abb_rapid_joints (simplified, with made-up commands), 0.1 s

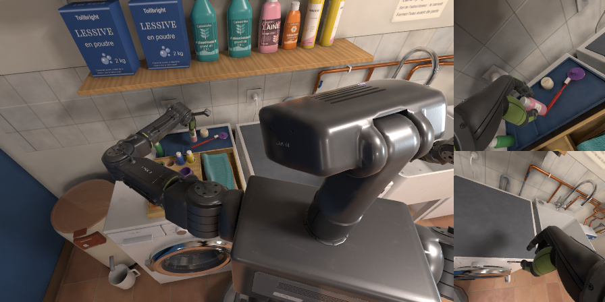R joints 48 79 -38 128 70 -70 50, 426 -285 213, 0 18 -98, 100 1 1, 13, tips 15 27 125, 15 67 126, 6 44 74, -9 40 66, -21 39 60. L joints 68 73 -72 88 57 -54 44, 546 494 127, 5 2 -100, -93 -35 -6, 25, tips 15 -27 124, 23 -65 125, 6 -68 125, -10 -42 56, -22 -42 51. Torso joints 466. Base. Camera -166 101 788, 67 21 -72, 26 -96 -5
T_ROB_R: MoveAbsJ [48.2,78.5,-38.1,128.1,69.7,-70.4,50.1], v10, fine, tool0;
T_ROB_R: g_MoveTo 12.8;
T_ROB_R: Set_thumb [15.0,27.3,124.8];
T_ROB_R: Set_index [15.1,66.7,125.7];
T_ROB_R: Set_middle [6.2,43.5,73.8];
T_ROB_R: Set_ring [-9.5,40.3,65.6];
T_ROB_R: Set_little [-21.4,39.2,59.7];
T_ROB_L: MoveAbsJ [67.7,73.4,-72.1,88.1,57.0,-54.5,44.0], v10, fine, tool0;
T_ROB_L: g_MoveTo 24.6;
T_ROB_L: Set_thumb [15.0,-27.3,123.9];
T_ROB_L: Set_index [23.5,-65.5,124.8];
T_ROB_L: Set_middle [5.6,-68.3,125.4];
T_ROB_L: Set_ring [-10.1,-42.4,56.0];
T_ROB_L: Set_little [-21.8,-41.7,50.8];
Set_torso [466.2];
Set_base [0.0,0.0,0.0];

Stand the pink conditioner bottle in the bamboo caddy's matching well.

T_ROB_R: g_MoveTo 12.4;
T_ROB_R: Set_thumb [15.1,27.4,124.8];
T_ROB_R: Set_index [14.9,66.3,125.7];
T_ROB_R: Set_middle [5.8,43.1,73.5];
T_ROB_R: Set_ring [-9.5,40.5,65.6];
T_ROB_R: Set_little [-20.8,39.2,59.2];
T_ROB_L: MoveAbsJ [65.9,78.8,-71.8,89.8,59.1,-52.8,43.2], v300, fine, tool0;
T_ROB_L: g_MoveTo 9.8;
T_ROB_L: Set_thumb [14.6,-38.2,121.1];
T_ROB_L: Set_index [22.5,-61.8,123.8];
T_ROB_L: Set_middle [5.5,-61.2,123.2];
T_ROB_L: Set_ring [-10.2,-42.6,55.7];
T_ROB_L: Set_little [-21.4,-41.7,50.7];
Set_base [0.0,-0.1,0.0];
